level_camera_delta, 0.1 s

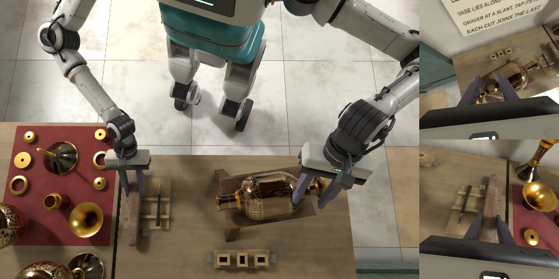R -254 979 75, 0 77 -64, -100 0 0, 38. L 233 696 36, -10 88 -46, -98 0 21, 50. Base. Camera 1007, 0 97 25, 100 0 0

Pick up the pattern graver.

R500493500500500500462 L492501498 B500500500
